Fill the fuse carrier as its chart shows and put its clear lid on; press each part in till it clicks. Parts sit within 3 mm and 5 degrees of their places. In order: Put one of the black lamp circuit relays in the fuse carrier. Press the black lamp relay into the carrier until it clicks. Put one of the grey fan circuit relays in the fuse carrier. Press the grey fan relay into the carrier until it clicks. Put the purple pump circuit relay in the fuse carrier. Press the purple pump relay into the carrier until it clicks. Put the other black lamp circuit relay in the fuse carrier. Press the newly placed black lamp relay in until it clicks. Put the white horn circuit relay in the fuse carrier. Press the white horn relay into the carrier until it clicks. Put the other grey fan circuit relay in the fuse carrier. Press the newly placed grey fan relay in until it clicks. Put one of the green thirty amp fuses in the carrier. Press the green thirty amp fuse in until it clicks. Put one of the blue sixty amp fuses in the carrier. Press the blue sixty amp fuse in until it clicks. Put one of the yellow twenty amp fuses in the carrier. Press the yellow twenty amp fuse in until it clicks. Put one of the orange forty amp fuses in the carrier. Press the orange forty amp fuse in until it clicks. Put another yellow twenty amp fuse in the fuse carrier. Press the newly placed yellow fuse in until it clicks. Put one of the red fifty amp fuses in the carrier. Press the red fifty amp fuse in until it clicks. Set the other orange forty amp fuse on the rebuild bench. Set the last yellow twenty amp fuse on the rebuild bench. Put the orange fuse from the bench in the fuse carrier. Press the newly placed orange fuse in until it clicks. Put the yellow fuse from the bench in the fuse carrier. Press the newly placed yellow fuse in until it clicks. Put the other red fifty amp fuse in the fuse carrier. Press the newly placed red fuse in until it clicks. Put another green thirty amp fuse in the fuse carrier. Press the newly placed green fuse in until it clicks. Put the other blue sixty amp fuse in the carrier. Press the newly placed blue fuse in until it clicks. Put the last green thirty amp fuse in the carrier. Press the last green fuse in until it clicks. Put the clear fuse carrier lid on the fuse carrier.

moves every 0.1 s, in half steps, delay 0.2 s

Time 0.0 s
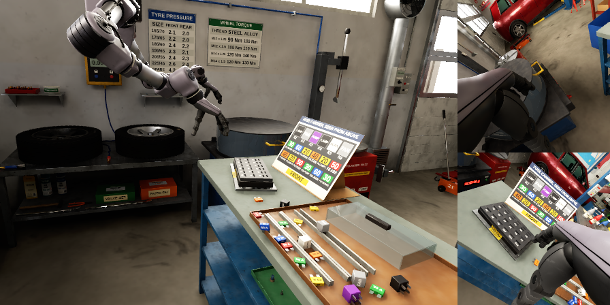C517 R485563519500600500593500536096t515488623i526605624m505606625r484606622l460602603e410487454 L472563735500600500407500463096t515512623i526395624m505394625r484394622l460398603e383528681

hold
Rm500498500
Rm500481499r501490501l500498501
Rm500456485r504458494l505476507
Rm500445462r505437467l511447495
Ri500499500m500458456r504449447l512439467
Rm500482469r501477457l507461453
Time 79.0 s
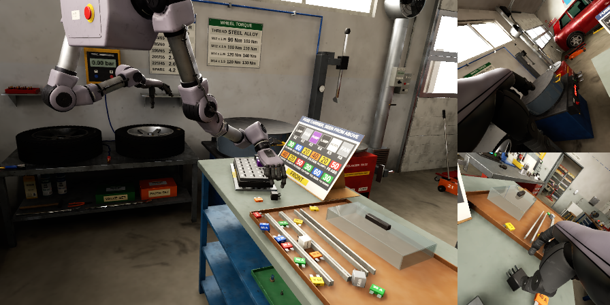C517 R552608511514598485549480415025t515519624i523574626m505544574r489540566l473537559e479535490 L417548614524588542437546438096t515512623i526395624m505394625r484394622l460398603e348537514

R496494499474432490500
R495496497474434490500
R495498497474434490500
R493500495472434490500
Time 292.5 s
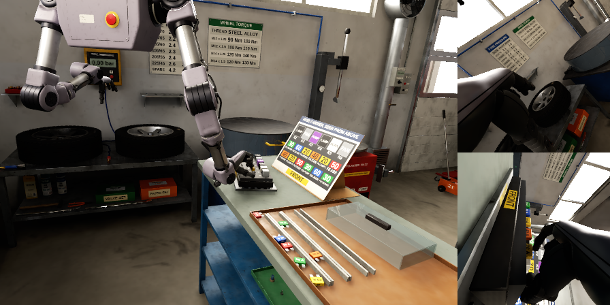C517 R534607544592534518496464593024t516520608i523575610m505543574r489540566l473537559e481527476 L344548630500588548476546415096t515512623i526395624m505394625r484394622l460398603e333537508

R505494491
R509474491
R509454493
R504446499496502501500i500503500
R501458490489506506500i500505500
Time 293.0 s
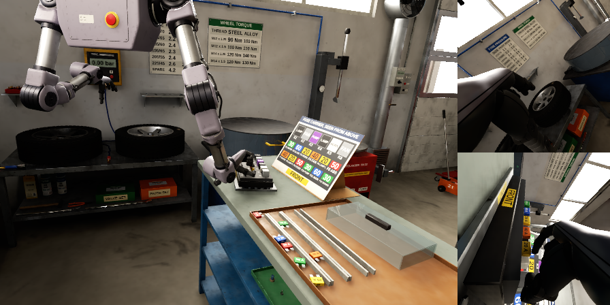C517 R535605543592535516497465594021t516520608i523568610m505543574r489540566l473537559e482525474 L344548630500588548476546415096t515512623i526395624m505394625r484394622l460398603e333537509

R501474478482510513500
R503484467474514518500
R502486461469514523500
R504488459467512525500
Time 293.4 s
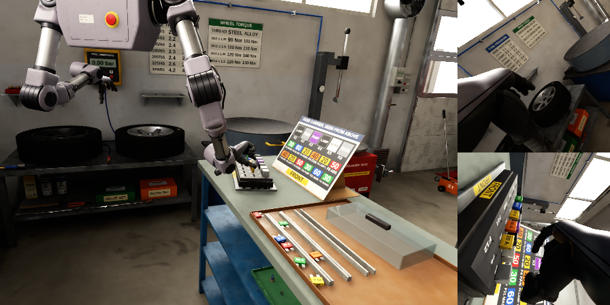C517 R536597541591540510502473596022t516521608i523572610m505543574r489540566l473537559e485518465 L344548630500588548476546415096t515512623i526395624m505394625r484394622l460398603e333537509

R506490457468512527500
R506494459468510527500
R506500459468508529500
R508506460470504529500
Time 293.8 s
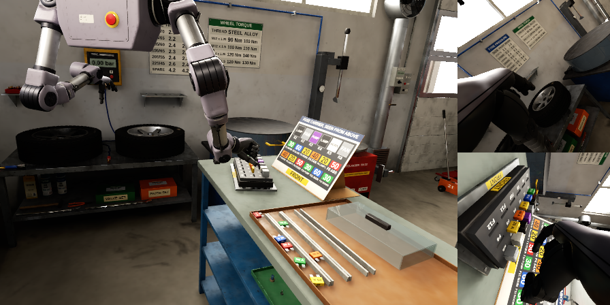C517 R537595532583556491513496599023t516520608i523572610m505543574r489540566l473537559e488508458 L344548630500588548476546415096t515512623i526395624m505394625r484394622l460398603e333537509

R509510464470504529500
R510514468470502529500
R508518471470500529500
R510520472472500530500
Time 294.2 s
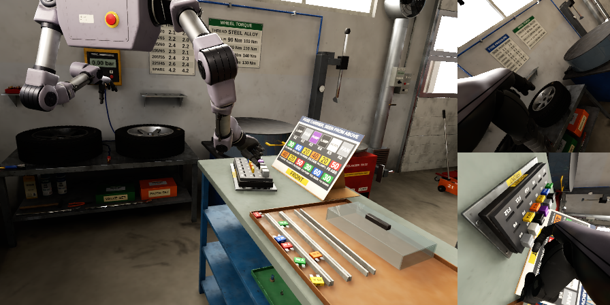C517 R538596523569567475515521597023t516520608i523572610m505543574r489540566l473537559e495500456 L344548630500588548476546415096t515512623i526395624m505394625r484394622l460398603e333537509

R510522472472498530500
R510524474474498530500
R508524473474496530500
R510524472474496530500
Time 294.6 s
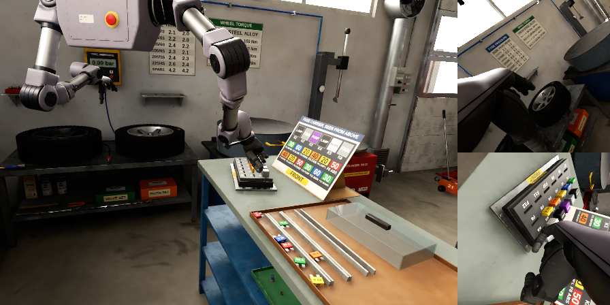C517 R539600517555574461508542590023t516520608i523572610m505543574r489540566l473537559e503496458 L344548630500588548476546415096t515512623i526395624m505394625r484394622l460398603e333537508

R510522472476496532500
R510522470479496533500
R510520472480496531500
R508518471483498533500
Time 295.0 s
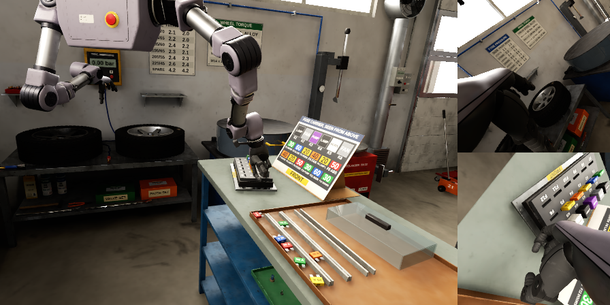C517 R540605510540576449494558581023t516520608i523572610m505543574r489540566l473537559e511493464 L344548630500588548476546415096t515512623i526395624m505394625r484394622l460398603e334537508

R506516471487498532500
R508514469489498534500
R507512467493498533500
R508510469497500533500
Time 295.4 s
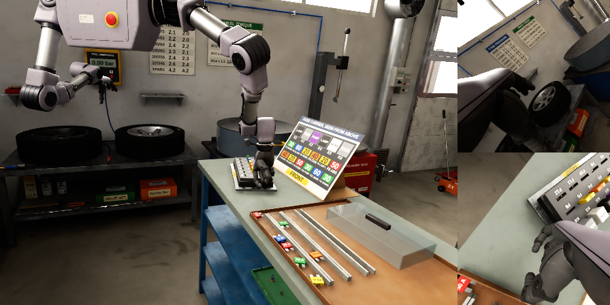C517 R541609504525577441478564574023t516520608i523572610m505543574r489540566l473537559e517492470 L344548630500588548476546415096t515512623i526395624m505394625r484394622l460398603e334537509

R505508465501500532500
R503506465505500534500
R501504464509502533500
R500502462512504529500
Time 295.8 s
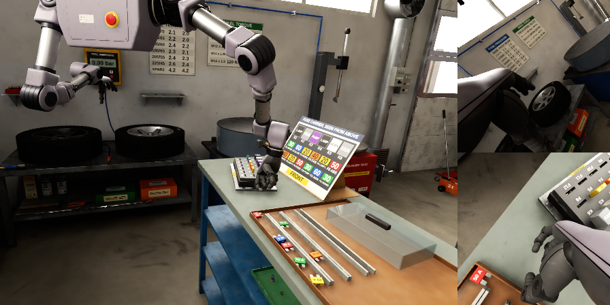C517 R542611497508578438463560571023t516520608i523572610m505543574r489540566l473537559e521492475 L344548630500588548476546415096t515512623i526395624m505394625r484394622l460398603e334537508

R498502458518504528500
R496502458524504523500
R494504458529504518500
R494504456532506513500
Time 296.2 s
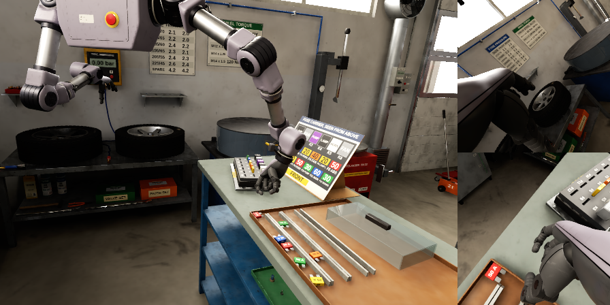C517 R542612489490583446453544576023t516520608i523572610m505543574r489540566l473537559e522494479 L344548630500588548476546415096t515512623i526395624m505394625r484394622l460398603e333537509

R492504457536506509500
R492504459539508502500
R491506463538508495500
R491508467533508489500
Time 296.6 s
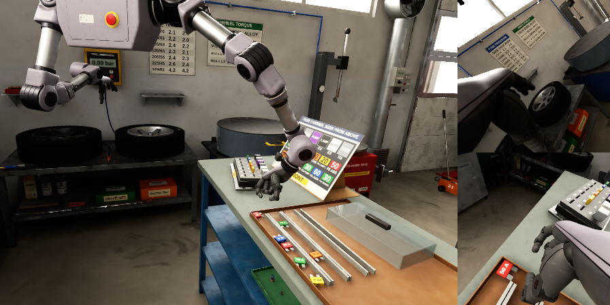C517 R540613482479592466453521585023t516520608i523572610m505543574r489540566l473537559e520498479 L344548630500588548476546415096t515512623i526395624m505394625r484394622l460398603e333537508

R490508473525506488500
R494504485515504494500
hold
hold
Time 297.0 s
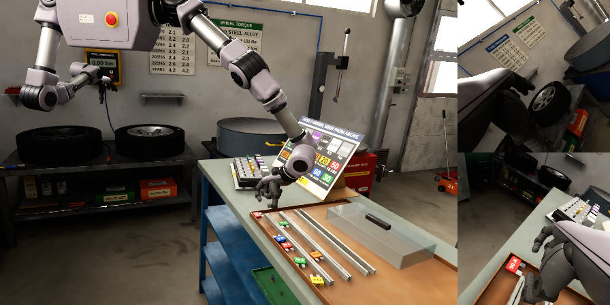C517 R538615476484598489458503591023t516520608i523572610m505543574r489540566l473537559e516504479 L344548630500588548476546415096t515512623i526395624m505394625r484394622l460398603e333537508

hold
R491516495
R483532492
R471536494e484562569
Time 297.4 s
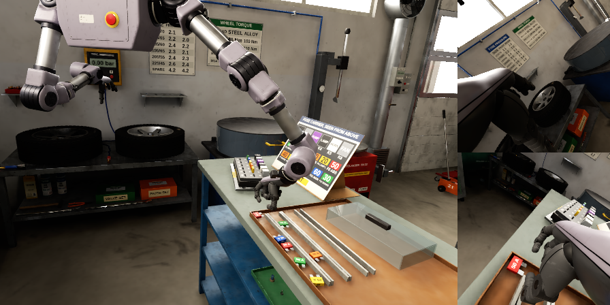C517 R538615475484598492459501591023t516520608i523572610m505543574r489540566l473537559e515505479 L344548630500588548476546415096t515512623i526395624m505394625r484394622l460398603e333537508

R477522497e491540552
Re498516525
hold
hold
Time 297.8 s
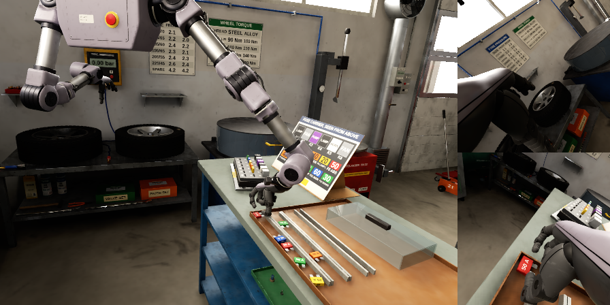C517 R534620474484598493459500591023t516520608i523572610m505543574r489540566l473537559e512515490 L344548630499588548476546415096t515512623i526395624m505394625r484394622l460398603e334537509

hold
R508494497500500498500e502468445
R504482499500500500500e503440411
R495474497e509434422
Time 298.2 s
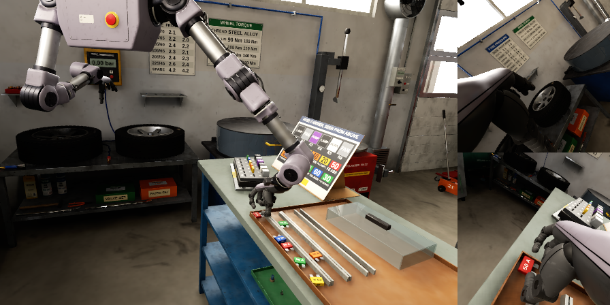C517 R534621474484598492459501591023t516520608i523572610m505543574r489540566l473537559e512515491 L344548630500588548476546415096t515512623i526395624m505394625r484394622l460398603e333537509

R494464503e516432443
R496450503e524420454
R500454498
R500476500
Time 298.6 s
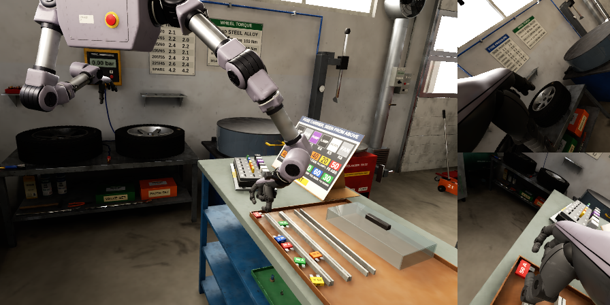C517 R534615474484598492459501591023t516520608i523572610m505543574r489540566l473537559e514503476 L344548630500588548476546415096t515512623i526395624m505394625r484394622l460398603e333538509

hold
hold
R494494517500496502500
R489488534500492502500
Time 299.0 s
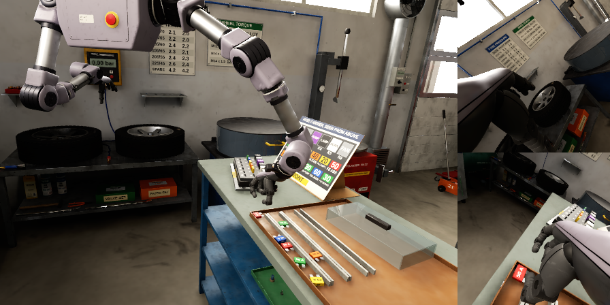C517 R534610474484598492459501591023t516520608i523572610m505543574r489540566l473537559e517494472 L344548630500588548476546415096t515512623i526395624m505394625r484394622l460398603e333537508

R486484544498490502500
R484484543498492502500
R488490528
hold
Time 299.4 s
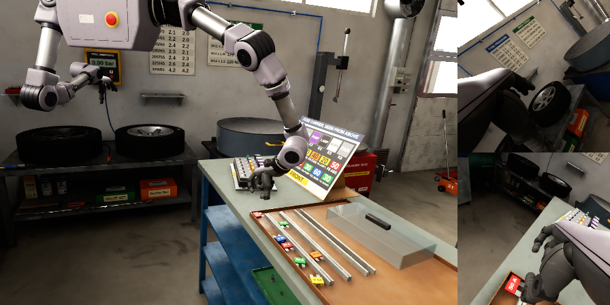C517 R531608481484598490454501589023t516520608i523572610m505543574r489540566l473537559e520490472 L344548630500588548476546415096t515512623i526395624m505394625r484394622l460398603e333537509

hold
R500500500
B500499499
B501498492
B504496479
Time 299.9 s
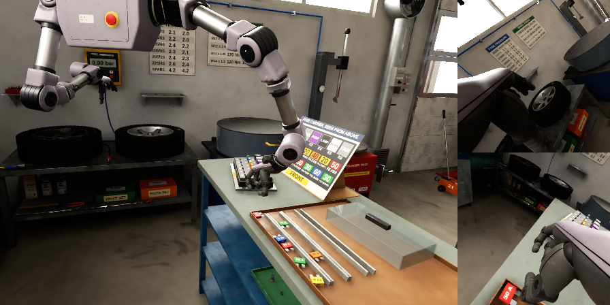C517 R530607483483598490453501588023t516520608i523572610m505543574r489540566l473537559e521487472 L344548630500588548476546415096t515512623i526395624m505394625r484394622l460398603e333537508

B507493463
B509490449
B511488438
B512486430
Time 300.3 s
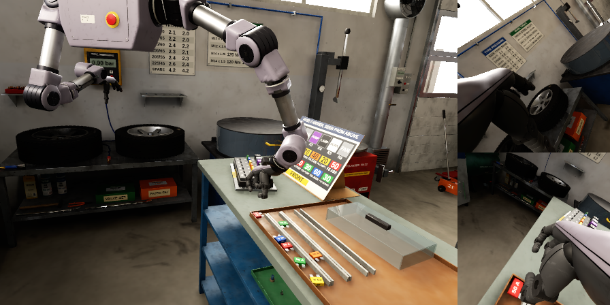C517 R530607477483598491458501591023t516520608i523572610m505543574r489540566l473537559e521487467 L351548634502588548472546416096t515512623i526395624m505394625r484394622l460398603e335537513

B513485425
B514485424
R500500498500498500500 B513485426
B512486430
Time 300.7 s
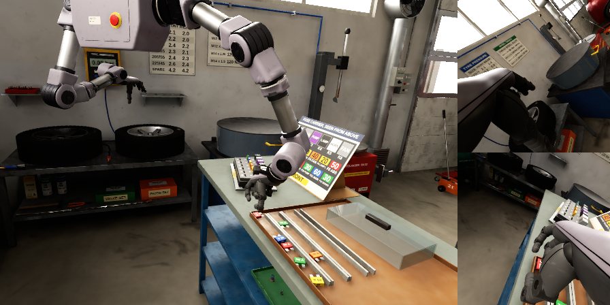C517 R526607457481598495476501597023t516520608i523572610m505543574r489540566l473537559e515487448 L381548644511588547456546423096t515512623i526395624m505394625r484394622l460398603e342537529

B511488439
B509491452
B506494466
B503497482
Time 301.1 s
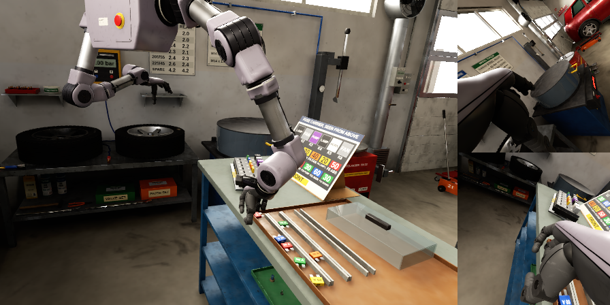C517 R518607436481598498495501600023t516520608i523572610m505543574r489540566l473537559e505487431 L413548649520588543442546433096t515512623i526395624m505394625r484394622l460398603e352537544

hold
hold
hold
hold
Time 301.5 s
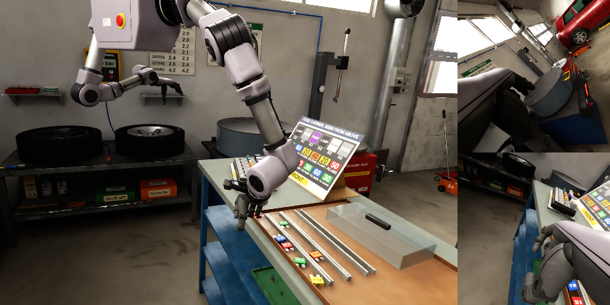C517 R514607430481598500501501600023t516520608i523572610m505543574r489540566l473537559e501487425 L423548649523588542438546437096t515512623i526395624m505394625r484394622l460398603e355537549

hold
R516504524502496500500
R532510552504490497500
R546514578503486495500
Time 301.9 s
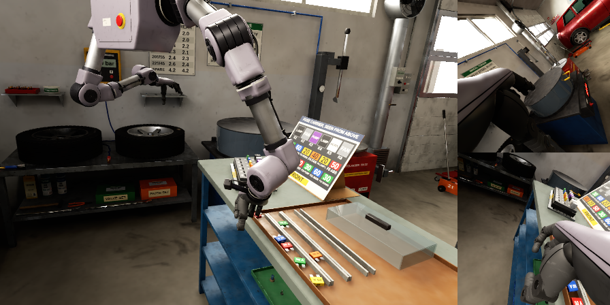C517 R515607431481598499501501600023t516520608i523572610m505543574r489540566l473537559e502487425 L423548649523588542438546437096t515512623i526395624m505394625r484394622l460398603e355537549

R551516588503484495500
R557516597505484491500
R560518606504484489500
R555522601504484485500
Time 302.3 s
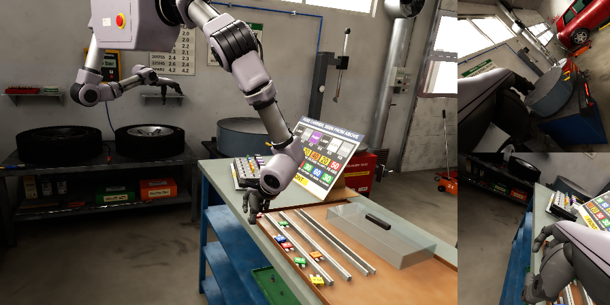C517 R524610446483599501491498600023t516520608i523572610m505543574r489540566l473537559e505490428 L423548649523588542438546437096t515512623i526395624m505394625r484394622l460398603e355537549

R550528594504488483500
R540530579501492482500
R532526564502494484500
R517516536
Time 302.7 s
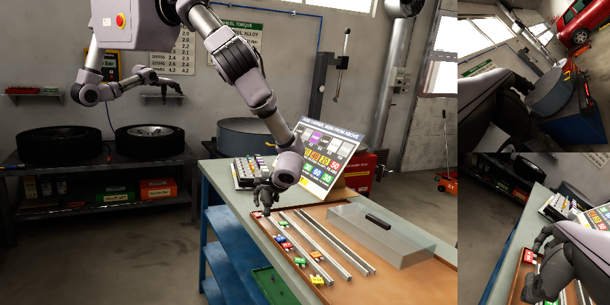C517 R535615467493600502481497598023t516520608i523572610m505543574r489540566l473537559e506498433 L423548649523588542438546437096t515512623i526395624m505394625r484394622l460398603e355537548

hold
R500502500500500498500
hold
R500500500
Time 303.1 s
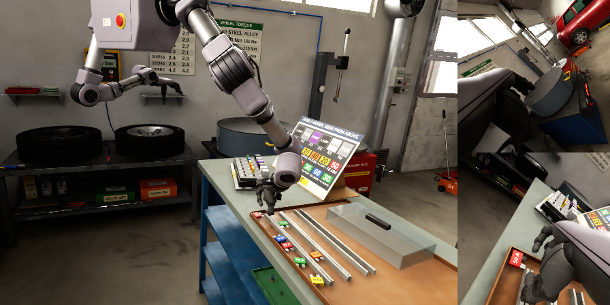C517 R539618473498600502479497598023t516520608i523572610m505543574r489540566l473537559e504504437 L423548649523588542438546437096t515512623i526395624m505394625r484394622l460398603e355537549

R498500498
R490510499500504500500
R478522501500508500500
R472526502500508500500
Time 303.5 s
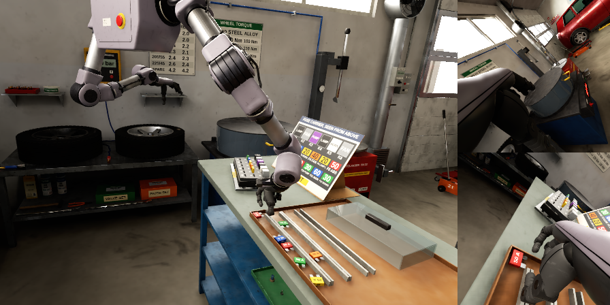C517 R539618473499600502479497598023t516520608i523572610m505543574r489540566l473537559e504504436 L423548649523588542438546437096t515512623i526395624m505394625r484394622l460398603e355537549

R474522502
R482518501
R488516502
R496512501
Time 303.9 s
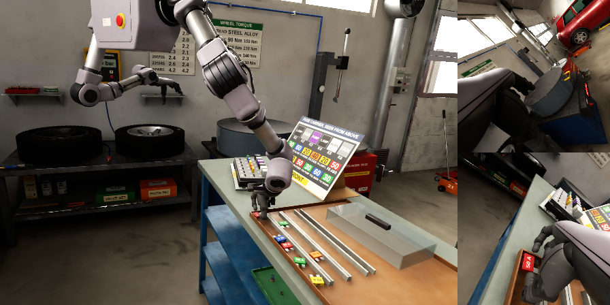C517 R533623473499600502483497598023t516520608i523572610m505543574r489540566l473537559e500507437 L423548649523588542438546437096t515512623i526395624m505394625r484394622l460398603e355537549

R498508500
hold
Rt499500501
hold
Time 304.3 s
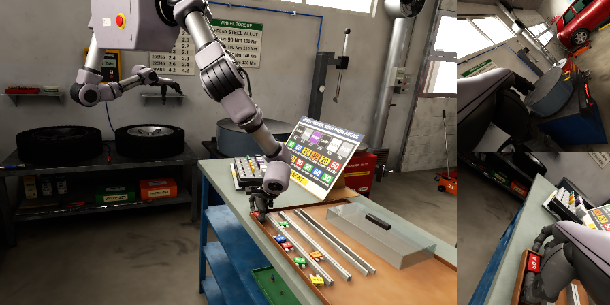C517 R533625474499600502483498598023t516521608i523572610m505543574r489540566l473537559e499509438 L423548649523588542438546437096t515512623i526395624m505394625r484394622l460398603e355537549

hold
R500504500t500504501i500496500
Rt500505501i500495500
Ri500495500
Rt500503500i500500499
Ri500500499
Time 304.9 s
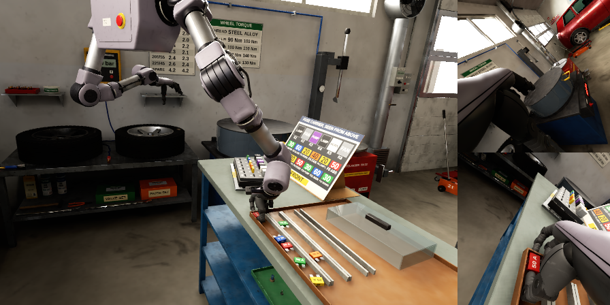C517 R533625473499600502483498598020t516522608i523570610m505543574r489540566l473537559e498509438 L423548649523588542438546437096t515512623i526395624m505394625r484394622l460398603e355537549

Rt500503500
Rt500503501
R499502504t500504501
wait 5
Rt500500499i500498499
Rt500502499i500495498m500500498r500500498l500500499
Rt500505498i499493497m500500497r500500497l500500497
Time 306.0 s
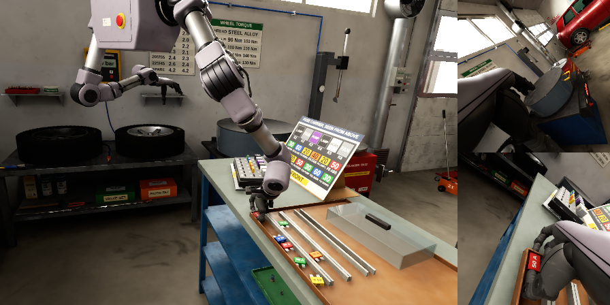C517 R533625473499600502483498598018t516525608i523571610m505543574r489540566l473537559e498509438 L423548649523588542438546437096t515512623i526395624m505394625r484394622l460398603e355537549

R500500502m500500497
R500494502t501506499i500494498m500500497r500500497
R500486502m500500497r500500497l500500498
R500474502m500500497l500500498
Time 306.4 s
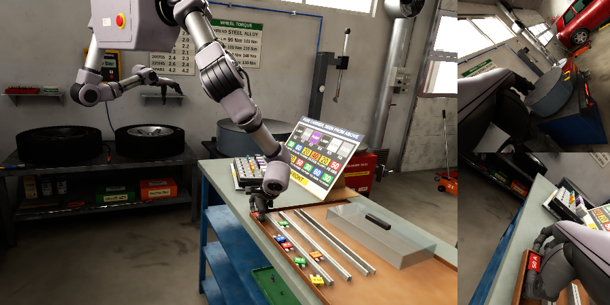C517 R532625473499600502483498598016t515525607i523568609m505543571r489540563l473537557e498509438 L423548649523588542438546437096t515512623i526395624m505394625r484394622l460398603e355537549

R500462500t501507498m500500497r500500497l500500498
R502452500m500500497l500501498
R500460500t500505499i500496499m500500497r500501497l500501498
R500480500i500497500m500500497l500501498
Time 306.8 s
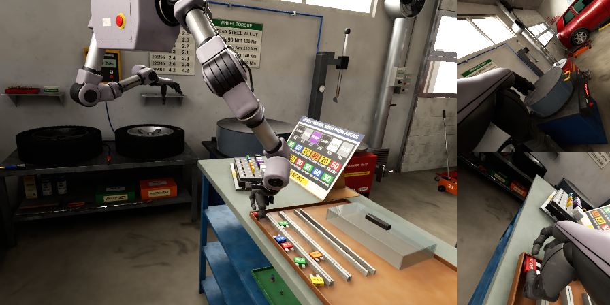C517 R532620474499600502483498598011t516528607i523564608m505543568r489540560l473537555e500504435 L423548649523588542438546437096t515512623i526395624m505394625r484394622l460398603e355537549

Rt499497502i500501503m500500508r500499508l500499506
Rt499499502i500498503
Rt500502502
R500500500t500505500i500495500
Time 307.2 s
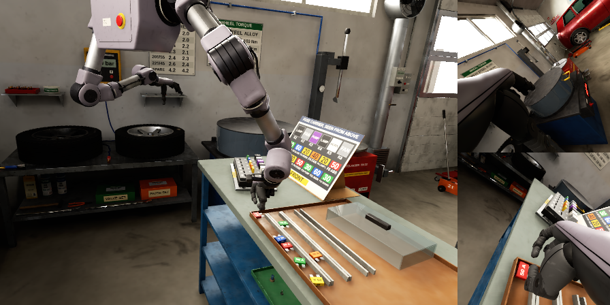C517 R532615474499600502483498598005t516532607i522561608m505543566r489541559l473538554e503498432 L423548649523588542438546437096t515512623i526395624m505394625r484394622l460398603e355537549

Rt500505500i500495500
Rt500504500i500495500
Ri500495500
Rt500503500i500495500
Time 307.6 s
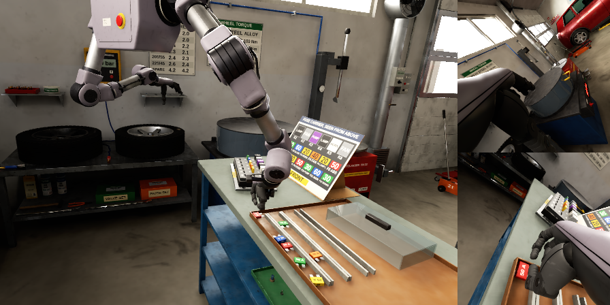C517 R532615474499600502483497598000t516535608i522557610m505543574r489540566l473537559e503498432 L423548649523588542438546437096t515512623i526395624m505394625r484394622l460398603e355537549

R499496510500494502500t500503500i500496500
R500486530503484506500t500504500
R500478553505476507500t500504500
R499474565505470509500t500501499i500498499
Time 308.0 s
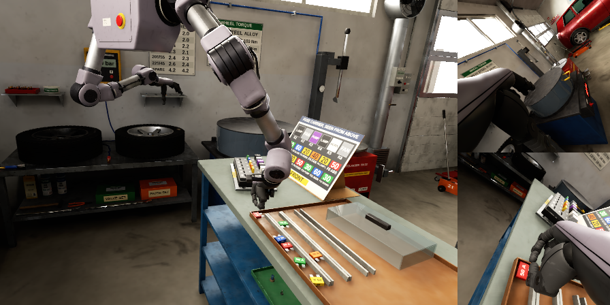C517 R532615474499600502482497598000t516539608i521551610m505543574r489540566l473537559e503498432 L423548649523588542438546437096t515512623i526395624m505394625r484394622l460398603e355537549

R497472575506466511500t501502498i500496498m500500499r500501498l500501499
R497470579505466509500m500500497r500500497l500500498
R496468583503466510500r500500497l500500498
R494468584503464508500t500502499m500500497r500500497l500500498
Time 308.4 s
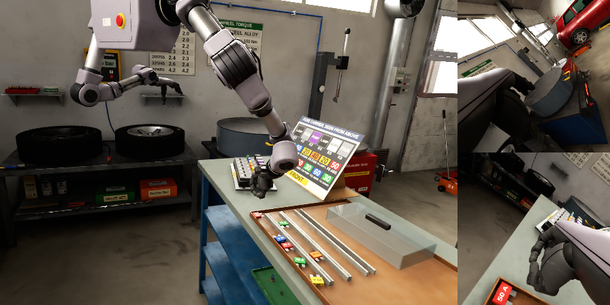C517 R532610486492600505463492592000t515540608i521550610m505543574r489540566l473537559e506501435 L423548649523588542438546437096t515512623i526395624m505394625r484394622l460398603e355537548

R494468584503466506500m500500497l500501498
R493468580501468504500r500501498
R494474559500478502500l500501499
R497486533500488502500
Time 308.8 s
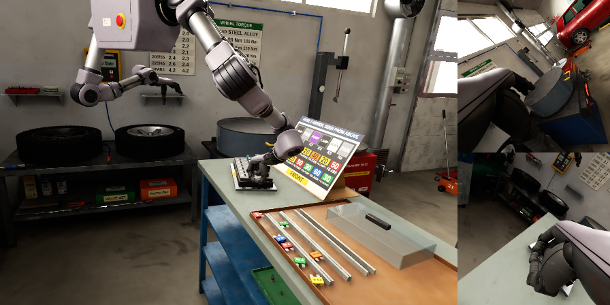C517 R530603504485599505442487580000t515540608i521550610m505543570r489540562l473538556e506509443 L423548649523588542438546437096t515512623i526395624m505394625r484394622l460398603e355537548

hold
Ri500498498
hold
hold
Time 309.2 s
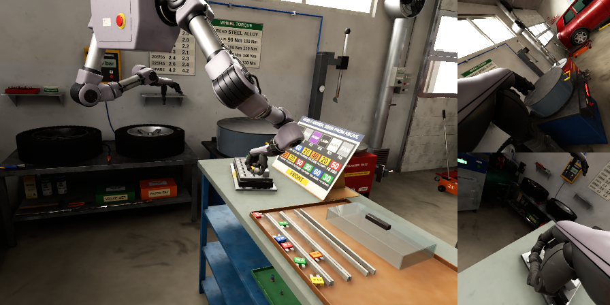C517 R530600511484599503434487574000t515540608i521550610m505543568r489541561l473539555e506514448 L423548649523588542438546437096t515512623i526395624m505394625r484394622l460398603e355537549

Ri500498499 B500500501
B499501508
B496504520
B492507536
B489510551
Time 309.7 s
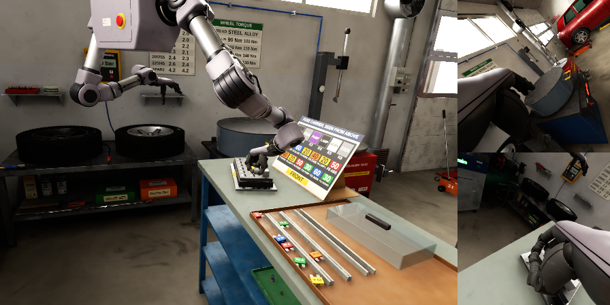C517 R530600513483599503433487573000t515540608i521550609m505543568r489541561l473539555e507514448 L421548649522588542439546436096t515512623i526395624m505394625r484394622l460398603e355537548

R498500500i500498499 B488511562
B486513571
B485513576
B484514577
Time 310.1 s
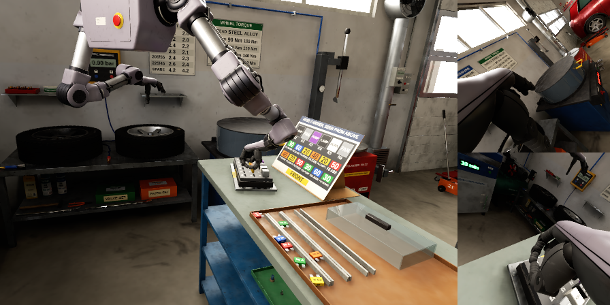C517 R524600529483599501423486562000t515540608i521550609m505543568r489541561l473539555e511514459 L397548648516588545449546428096t515512623i526395624m505394625r484394622l460398603e347537539

B484513577
B485513572
B488511562
Rt500501499 B490509550
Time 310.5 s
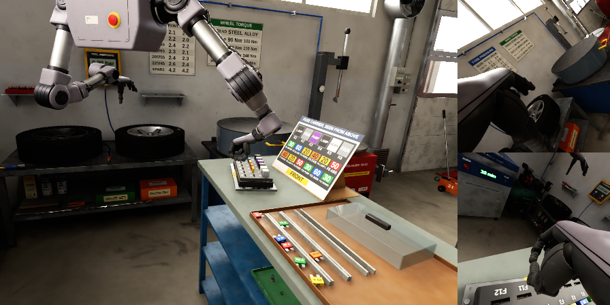C517 R512600550483599497411486544000t515540608i521550609m505543568r489541561l473539555e514514480 L362548638506588548466546418096t515512623i526395624m505394625r484394622l460398603e337537522

B492507538
B495504523
hold
Rt501502499
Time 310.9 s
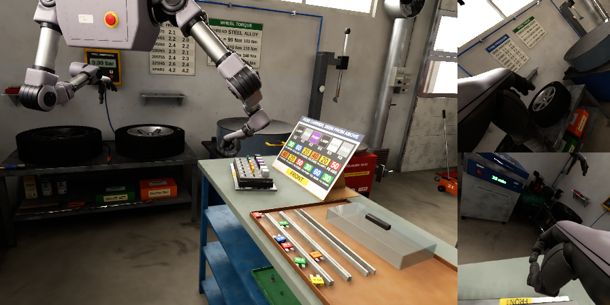C517 R503600561484599494406487531000t515539608i521550609m505543568r489541561l473539555e514514494 L342548629499588548477546415096t515512623i526395624m505394625r484394622l460398603e333537508

hold
hold
hold
hold
